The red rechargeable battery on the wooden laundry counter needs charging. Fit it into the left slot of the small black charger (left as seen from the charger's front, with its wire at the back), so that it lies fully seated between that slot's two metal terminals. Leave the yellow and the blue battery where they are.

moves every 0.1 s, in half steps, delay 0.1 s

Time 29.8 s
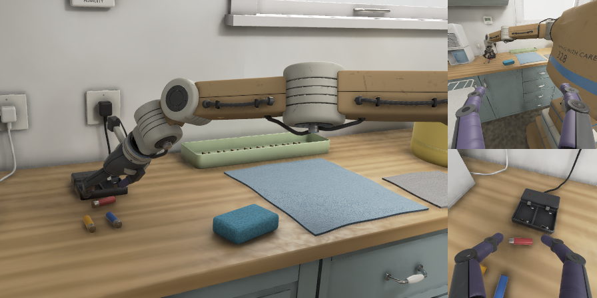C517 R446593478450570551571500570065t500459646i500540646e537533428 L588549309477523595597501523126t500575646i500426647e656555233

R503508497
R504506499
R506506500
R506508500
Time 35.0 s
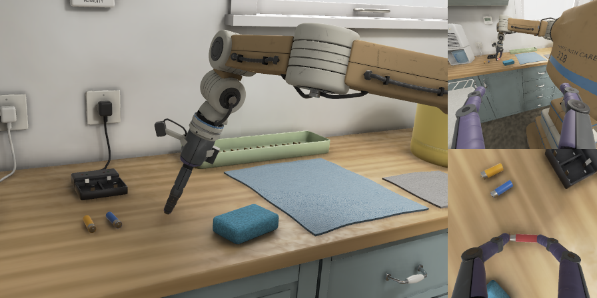C517 R481595468464593503506499600045t500470646i500532646e537519424 L588549309478523595597501523126t500575646i500426647e656555233

R518514496t500508498i500488497
R510510498t500504500i500494500
R506504500t500502500i500498500
hold
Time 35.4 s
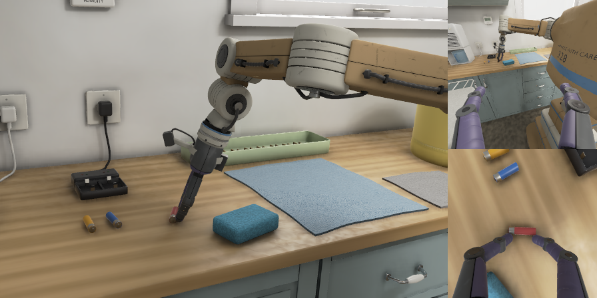C517 R485598467465594500501500600032t500475645i500524645e537519425 L588549309478523595597501523126t500575646i500426647e656555233

Rt500503500i500496500
Rt500504500i500495500
Rt500503501i500498502
Rt500503501i500498501
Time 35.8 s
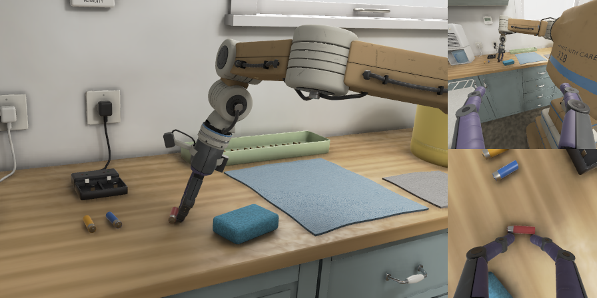C517 R485599467466594500501500600024t500480645i500520645e537520425 L588549309478523595597501523126t500575646i500426647e656555233

Rt500503501i500498501
Rt500504500i500496500
Rt500505500i500496500
Rt500505500i500495500
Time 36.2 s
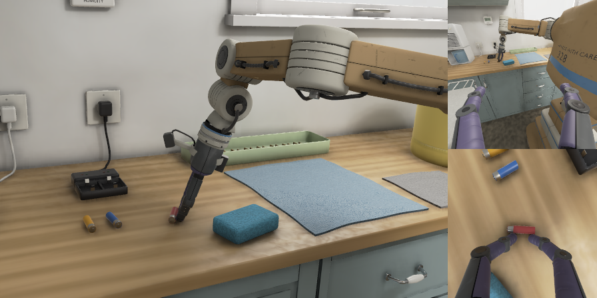C517 R485599467466594500501500600017t500483646i500517646e537520425 L588549309478523595597501523126t500575646i500426647e656555233

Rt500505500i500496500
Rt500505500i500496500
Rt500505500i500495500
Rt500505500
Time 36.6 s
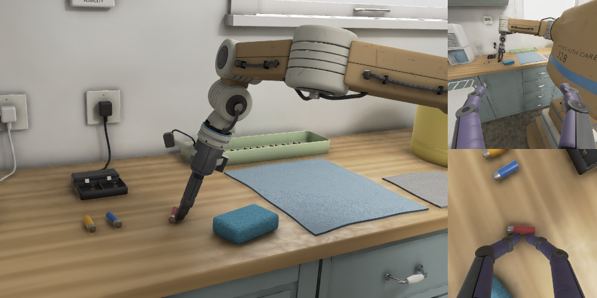C517 R485599467466594500501500600007t500490646i500513646e537520425 L588549309478523595597501523126t500575646i500426647e656555233

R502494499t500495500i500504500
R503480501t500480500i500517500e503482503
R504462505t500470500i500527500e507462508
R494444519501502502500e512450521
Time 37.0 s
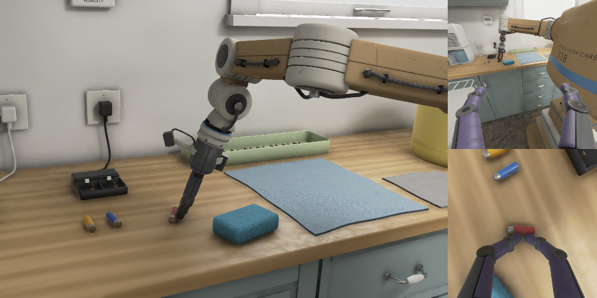C517 R485598467466594500501500600012t500486646i500514646e538518425 L588549309478523595597501523126t500575646i500426647e656555233

R478432533504504505500e514450533
R460432553510512511500
R444442567518520519500
R433456573524524525500
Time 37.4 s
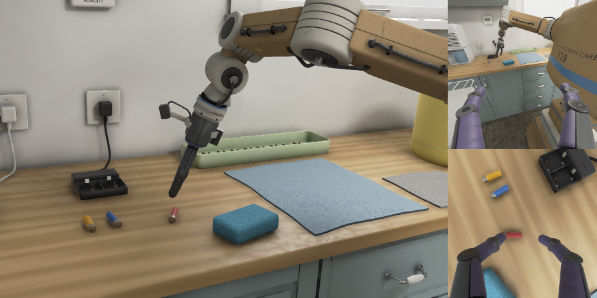C517 R480585474462592505505497600057t500463646i500536647e540508431 L589549309477523595597501523126t500575646i500426647e656555233

R429470575525526529500
R432486576524526532500
R436498576524524532500
R442510570521522529500
